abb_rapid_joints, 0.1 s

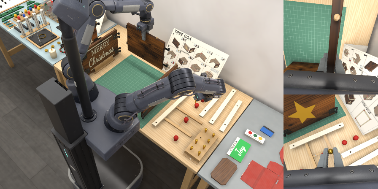R joints 47 28 17 93 5 57 -106, 451 -375 200, 17 47 -87, 94 -35 0, 13. L joints -27 41 -15 69 -10 76 109, 549 99 314, 0 0 -100, 100 1 0, 15. Torso joints 587. Base. Camera -450 -743 1313, 49 42 -77, 66 -75 1
T_ROB_R: MoveAbsJ [46.9,27.7,17.2,92.6,5.0,56.6,-106.0], vmax, fine, tool0;
T_ROB_R: g_MoveTo 12.9;
T_ROB_L: MoveAbsJ [-26.9,41.0,-14.7,69.2,-10.1,76.2,108.8], vmax, fine, tool0;
T_ROB_L: g_MoveTo 14.9;
Set_torso [586.9];
Set_base [0.0,0.0,0.0];

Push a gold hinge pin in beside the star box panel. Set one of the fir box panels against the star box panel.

T_ROB_R: MoveAbsJ [38.6,32.5,19.8,84.0,0.0,65.6,-106.3], vmax, fine, tool0;
T_ROB_R: g_MoveTo 0.0;
T_ROB_L: MoveAbsJ [-27.9,48.5,-14.0,66.1,-9.0,72.6,111.6], vmax, fine, tool0;
T_ROB_L: g_MoveTo 0.0;
